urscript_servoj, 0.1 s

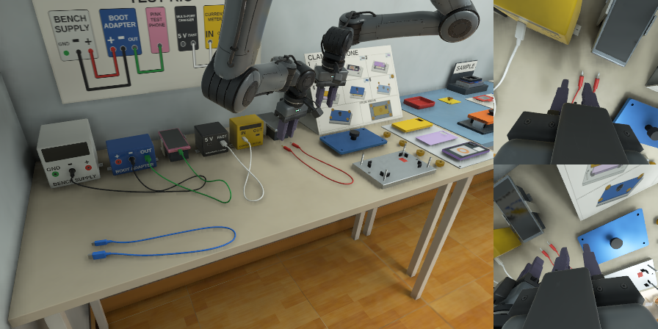R joints -36 33 -10 133 -63 -78 132, 176 -251 148, 13 -11 -99, -65 -76 0, 29. L joints 16 5 -80 87 -29 -78 95, 230 -111 67, 21 -6 -98, -24 -97 1, 29. Torso joints 622. Base. Camera -297 722 543, 55 -66 -52, -77 -64 1
servoj([-0.6345, 0.5766, -0.1681, 2.3140, -1.0913, -1.3671, 2.3094]) # right
rq_move(177) # right
servoj([0.2849, 0.0934, -1.3920, 1.5257, -0.5086, -1.3621, 1.6627]) # left
rq_move(177) # left
set_torso([0.622])
set_base([0.000, 0.000, 0.0000])

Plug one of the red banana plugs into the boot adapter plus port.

servoj([-0.6287, 0.6346, -0.1937, 2.3201, -1.0974, -1.3411, 2.3719]) # right
servoj([0.2996, 0.0502, -1.4393, 1.4606, -0.4771, -1.3465, 1.6742]) # left
set_base([0.000, 0.000, -0.0001])
